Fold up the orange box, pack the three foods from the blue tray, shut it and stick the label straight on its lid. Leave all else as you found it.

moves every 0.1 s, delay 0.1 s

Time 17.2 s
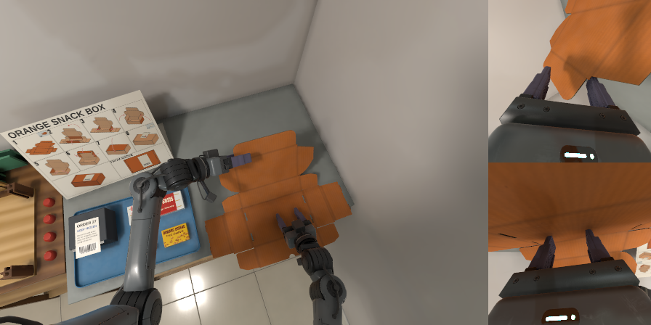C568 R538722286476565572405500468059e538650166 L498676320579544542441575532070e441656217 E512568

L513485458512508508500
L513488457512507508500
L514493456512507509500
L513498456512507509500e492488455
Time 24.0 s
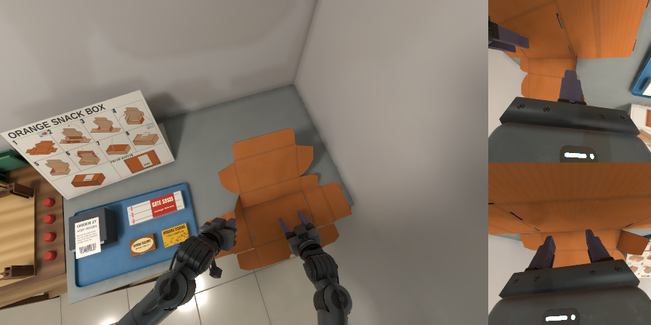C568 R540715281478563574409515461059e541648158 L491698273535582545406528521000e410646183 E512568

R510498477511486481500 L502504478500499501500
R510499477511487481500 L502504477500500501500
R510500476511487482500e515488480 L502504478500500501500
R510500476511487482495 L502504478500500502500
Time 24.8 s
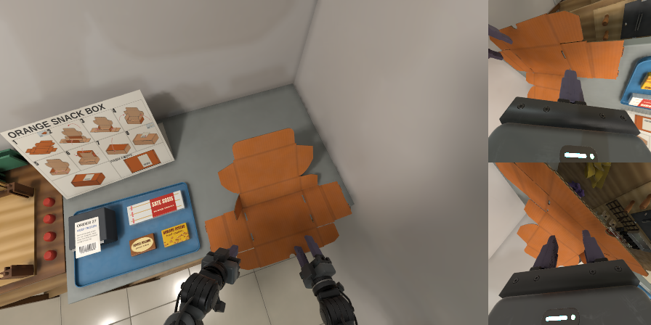C568 R549713260478549584457573446048e557637139 L493701253532583545405525520000e409640173 E512568

R509504479513488482500 L503504477499500501500
R506509482515490483500 L502504478
R504516488518492486500 L501504478500500501500
R503522492520494488500 L502503479500500501500
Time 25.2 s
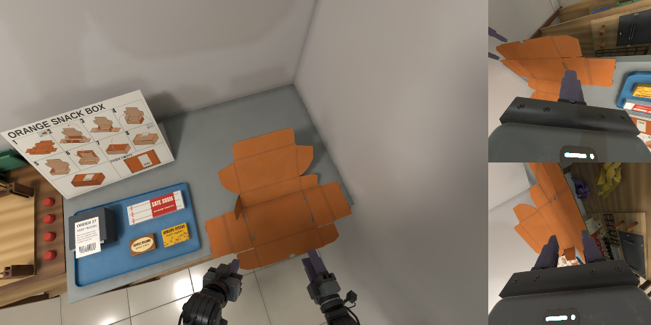C568 R553715250474538589488590458045e566633136 L494703243530584544405524520000e410637168 E512568

R502519494517496491500 L502503483500500501500
R501513496512497494500 L501502488500500501500
R500507498506498497500 L501501493
hold
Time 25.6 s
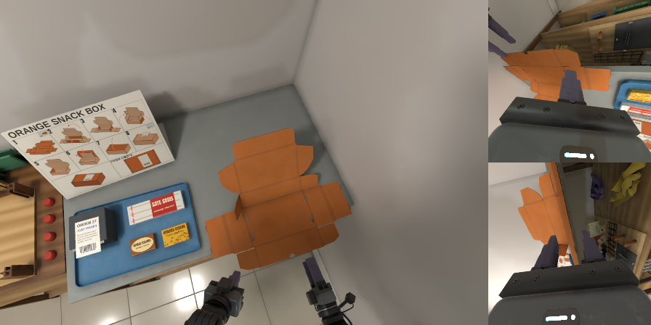C568 R554723247471519594504598482045e570639144 L495704235529585545405522520000e411634164 E512568

R500500500500500500500
hold
R500501500
L500501500
Re498498504 Le498498504
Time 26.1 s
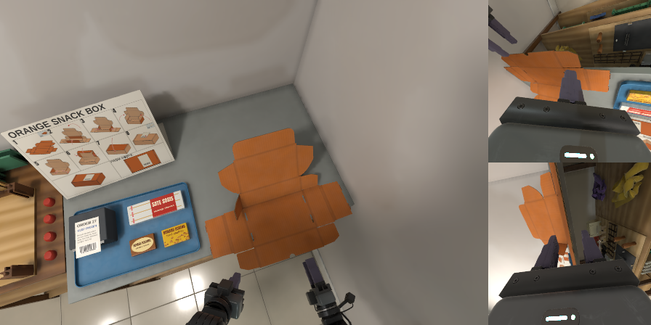C568 R554724247471517594505598483045e570640145 L495704235529585545405522520000e411634164 E512568

Re498496508 Le498494506
Re499494511 Le499490505
R500501501e500493514 Le499489505
Re500492516 L500501500e500487506
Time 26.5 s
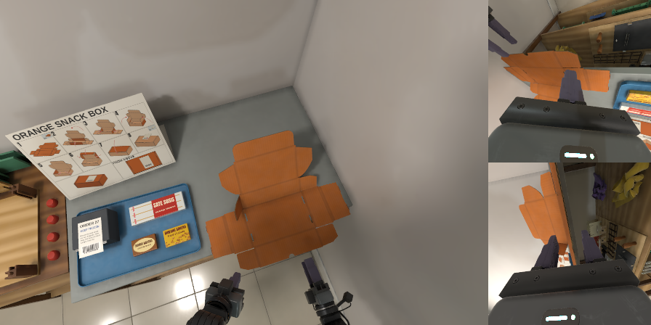C568 R554729247471517594505598483045e570643148 L495709235529585545405522520000e410636165 E512568

Re500491517 Le501486506
Re500491519 Le501485506
Re499490521 Le502485506
Re499490521 Le502485505
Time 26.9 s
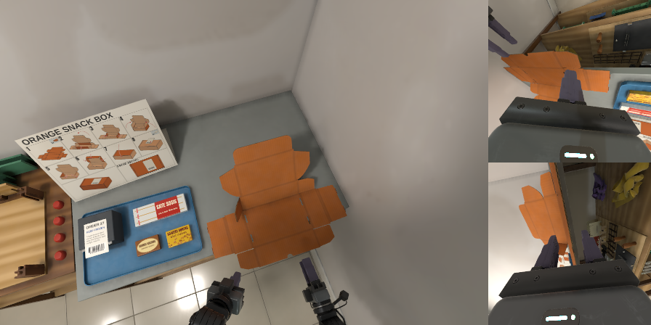C568 R554737247471517594505599484045e570647155 L495718235529585545405522520000e410638168 E512568

Re499491521 L500500500e502487505
R500500500e499492520 Le502488504
Re499493517 L500499500e502490504
Re499494514 Le502492503
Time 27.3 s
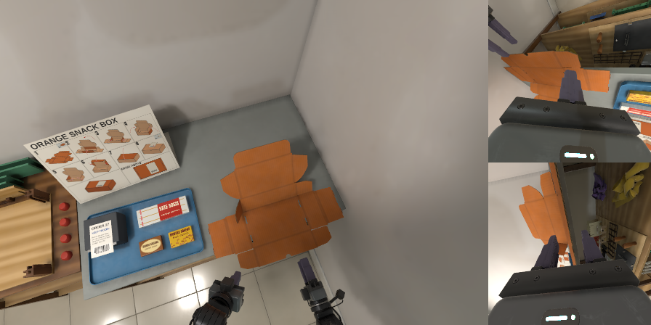C568 R554745247471517594505598483045e569651165 L495725235529585545405522520000e412640170 E512568

R500500500
hold
hold
hold
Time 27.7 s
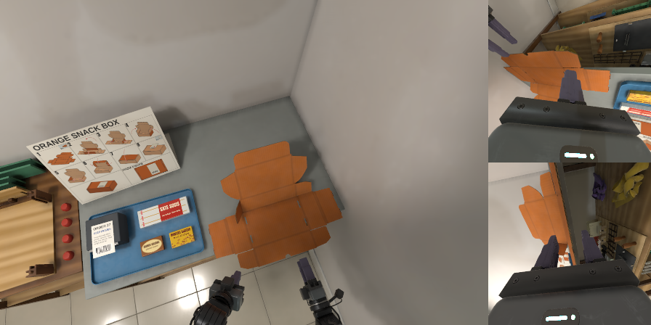C568 R554747247471517594505598483045e569651168 L495727235529585545405522520000e412640171 E512568

hold
R498500508500500500491
R496500517500500500484
R495499521
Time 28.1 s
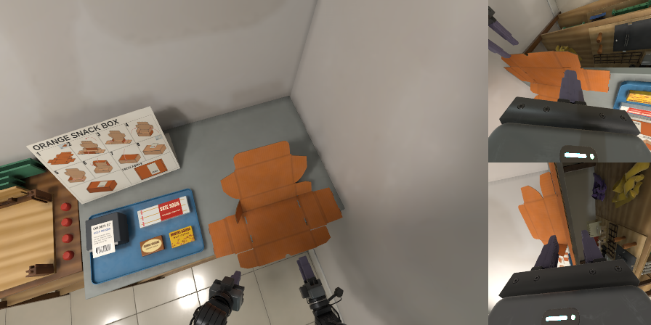C568 R553747249471518594505598483045e569652169 L495727235529585544405522520000e412639171 E512568

R495498519500500500481e497501512
R496498514e498500509
R497499511500500500470e499501505
R498500505e499501501
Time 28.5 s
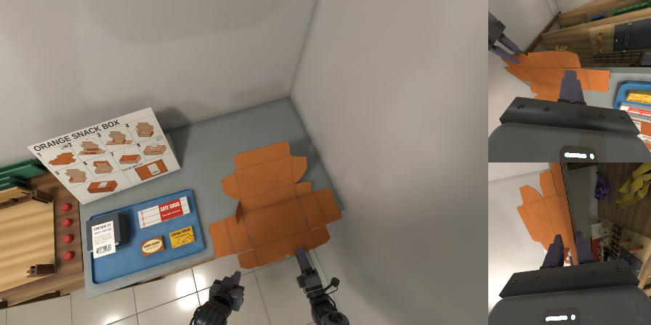C568 R551747257471517594505599484019e568653174 L495728235529585545405522520000e412640171 E512568

hold
hold
R500500500498500499500
R499497501491500497500
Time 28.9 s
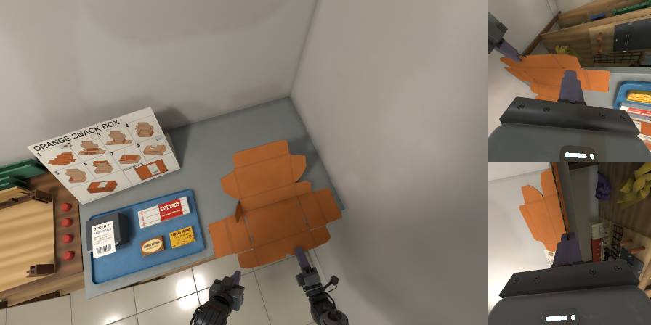C568 R551747258471517594505599484003e567653174 L495728235529585545405522520000e412640171 E512568

R499494502483499495500e497488458
R499492502479499494500
R498491503475499492500
R497492505472499491500
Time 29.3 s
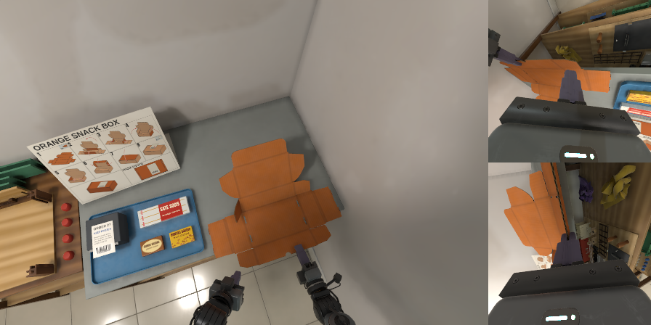C568 R550743259472542587513591460003e566649160 L495728235529585544405523520000e412640171 E512568

R496492507471499491500
R495493507473499491500
R495495505478499493500
R497497503484499495500
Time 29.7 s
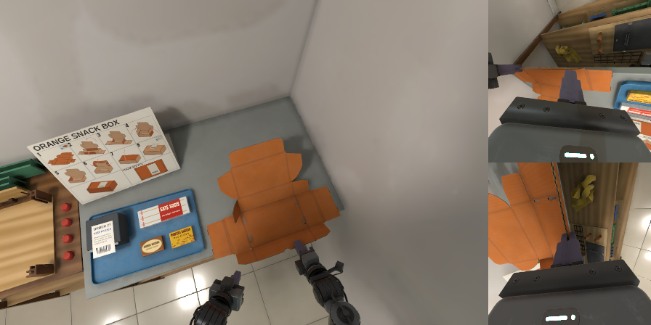C568 R549739262479575563524566429003e566646154 L495728235529585545405522520000e412640171 E512568

hold
hold
R500502499498500500500
hold
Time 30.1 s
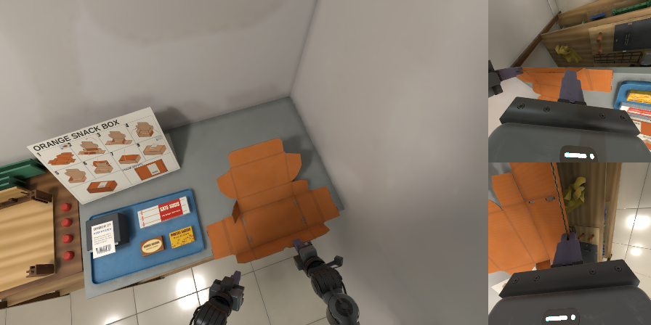C568 R548739263481581556526559424003e566647156 L495728235529585545405522520000e412640171 E512568

hold
L501512503500499500500
L503525508500498500500
L507532514500497500500
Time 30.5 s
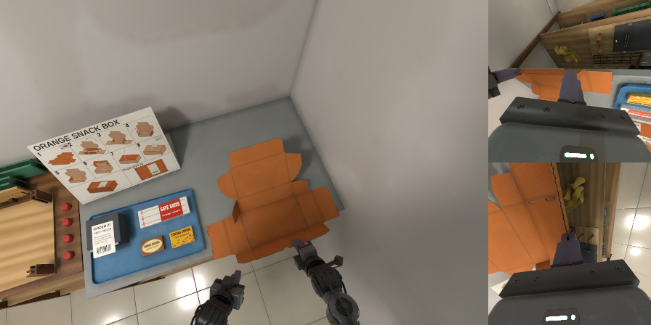C568 R548739263482581555526558423003e566647156 L495732236528585545404522518000e413640172 E512568

L508532518
L503519521
L498502522
L498491523
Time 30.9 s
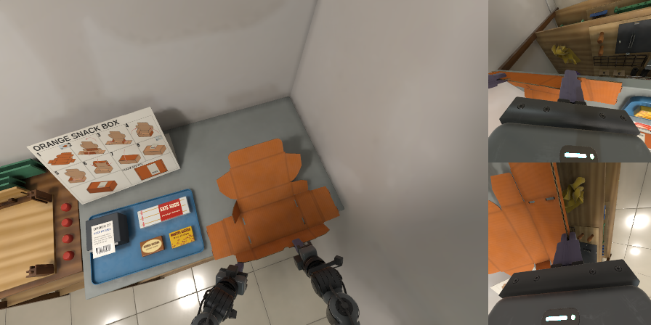C568 R548739263481581555526558423003e566647156 L497742244528585546404522517000e420646178 E512568

L501485525
L507484525
R500501499 L513487523
L521491519
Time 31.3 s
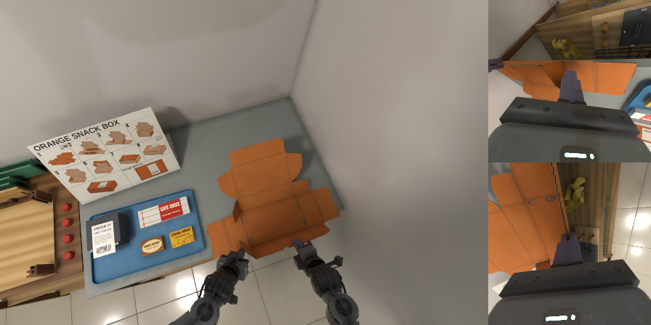C568 R548739263482581555526558423003e566647156 L499736255528585545404522517000e420648182 E512568

L525495515
L522498509
L514497503
L493485490501499500500
